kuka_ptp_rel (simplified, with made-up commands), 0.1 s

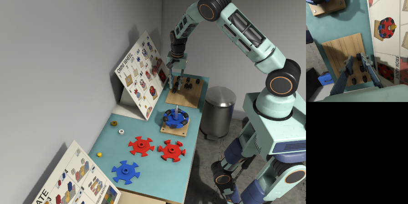R joints 34 50 -28 98 33 41 33, 331 -419 66, 0 0 -100, 93 -37 0, 31. Torso joints 409. Base. Camera 603 796 996, -10 -76 -65, -99 12 0

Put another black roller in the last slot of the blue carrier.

PTP_REL {A1 0.50, A2 0.71, A3 0.14, A4 -0.91, A5 0.06, A6 0.18, A7 -0.13}
